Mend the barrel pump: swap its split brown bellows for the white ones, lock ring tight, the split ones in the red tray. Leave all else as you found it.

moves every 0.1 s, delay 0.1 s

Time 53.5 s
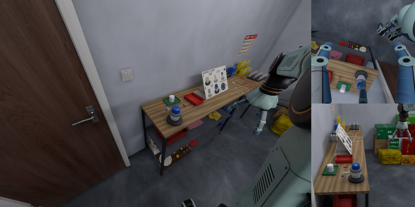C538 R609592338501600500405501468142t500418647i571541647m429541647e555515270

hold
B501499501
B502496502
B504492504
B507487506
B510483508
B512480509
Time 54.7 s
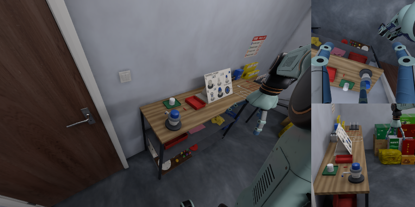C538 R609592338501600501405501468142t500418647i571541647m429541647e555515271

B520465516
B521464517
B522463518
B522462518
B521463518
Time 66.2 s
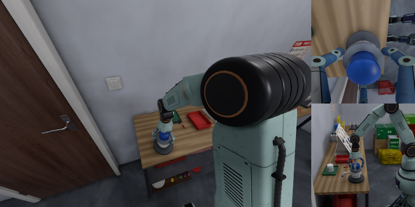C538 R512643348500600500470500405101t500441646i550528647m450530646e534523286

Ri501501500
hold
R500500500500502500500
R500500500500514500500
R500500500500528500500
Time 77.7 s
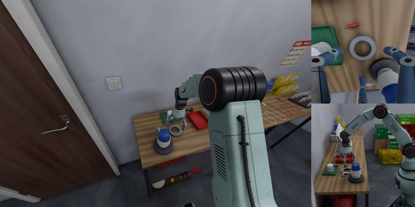C538 R535639375500600501464501407097t500444646i549528646m451528646e541530299

R484454482t500504500i496497500m504497500
R477467473t500503500i497498500
R471480465t500501500i488493499m513493499
R467491461t500502500i498499500m502499500
R466499461
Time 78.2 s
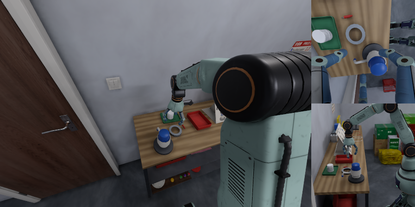C538 R525621363500600501464501407082t500450646i542524646m458524646e540521285

R471505467499500500500
R479509475
R489507487
hold
hold
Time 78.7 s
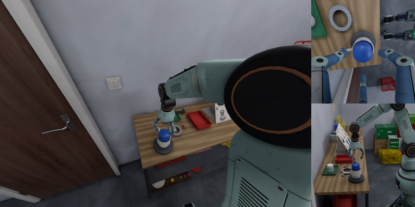C538 R512622347500600500464500407081t500451646i542524646m458524646e538518276

hold
R499508500
R499517500
R499524501
R499526501
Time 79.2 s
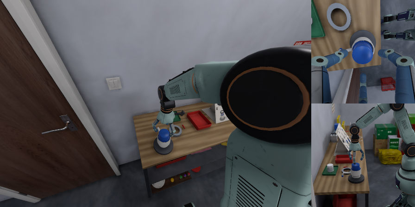C538 R512627347500600500464500407081t500451646i542524646m458524646e537519279

R500522501
R500515500
R500508499
hold
hold
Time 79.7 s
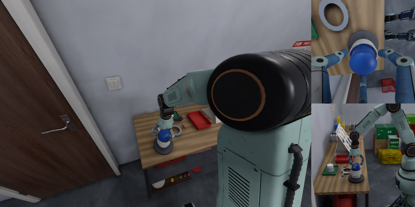C538 R512636348500600500464500407081t500451646i542524646m458524646e536521283

Rt500505500i496498500m505498500
hold
Rt500505500i496498500m504498500
Rt500504500i496497500m504497500
Rt500505500i496497500m504497500
Ri496498500
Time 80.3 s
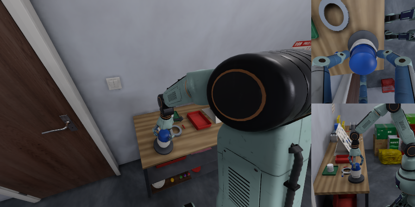C538 R512636348500600500464500407069t500458646i537521647m463521646e536521283

Rt500504500i496498500m504498500
Rt500504500i496498500m504498500
Rt500504500i496498500m504498500
Ri495497499
Rt500509498i487493497m512493497
Rt500515496i480488493m520488493
Rt500517495i479488492m521487492
hold
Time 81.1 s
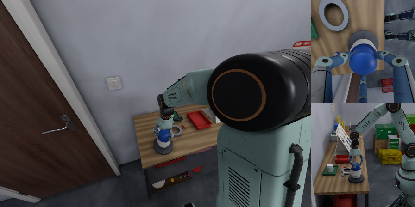C538 R512636348500600500464500407059t500462646i532519647m467519646e536521283

Rm520489493
hold
hold
R500491501
R499480501
R496469503
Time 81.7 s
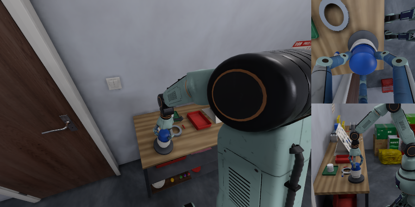C538 R512635348500600500464500407058t500463646i532519646m468518646e536520282

R490464507
R476474517
R464489526500499500500
R458500531500498500500
R459506530500498500500
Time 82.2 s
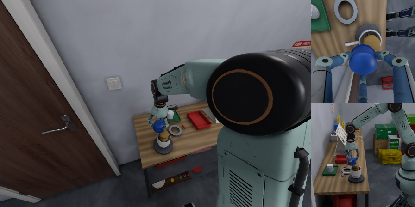C538 R501621355500600500464500407058t500463646i532519646m468518646e534521283

R463515527500498500500
R468526522i481488493
R478539515501498501500
R488547509501498501500
R495550504
